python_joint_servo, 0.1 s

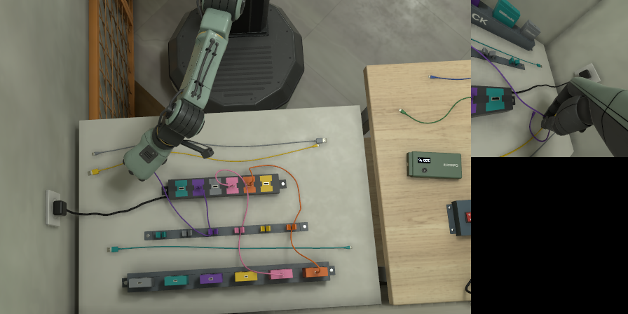R joints 17 16 91 -30 -80 22, 593 -269 933, -21 -20 -96, 68 -73 0, 0, tips 21 50 149, 23 64 151, 8 54 76, -14 52 67. Torso joints 761. Base. Camera 860 -53 2269, -20 1 -98, 5 100 0
arm.servo_j([0.303, 0.280, 1.584, -0.532, -1.397, 0.379])
arm.gripper.move(0.000)
arm.move_thumb(0.021, 0.050, 0.149)
arm.move_index(0.023, 0.064, 0.151)
arm.move_middle(0.008, 0.054, 0.076)
arm.move_ring(-0.014, 0.052, 0.067)
torso.move(0.761)
base.move(0.000, 0.000, 0.000)

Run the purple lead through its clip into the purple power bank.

arm.servo_j([0.286, 0.241, 1.605, -0.551, -1.409, 0.446])
arm.move_thumb(0.021, 0.065, 0.144)
arm.move_index(0.024, 0.047, 0.145)
arm.move_middle(0.008, 0.054, 0.077)
